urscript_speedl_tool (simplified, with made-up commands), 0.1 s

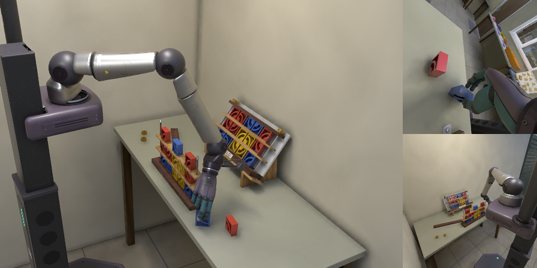R 39 902 1169, -23 97 -1, -8 -3 -100, 26, tips 15 26 124, 24 67 125, 6 67 125, -10 41 66, -21 40 59. Base. Camera 960, 2 45 89, 100 -4 0

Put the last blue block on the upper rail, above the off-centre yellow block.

speedl(in_tool([0.003, -0.003, 0.003, 0.00, 0.00, 0.00]), a=5)
rq_move(204)
set_thumb([0.001, 0.017, 0.000])
set_index([0.000, -0.014, 0.000])
set_middle([0.000, -0.014, 0.000])
set_ring([0.000, 0.000, 0.000])
set_little([0.000, 0.000, 0.000])
set_base([0.000, 0.000, 0.00])
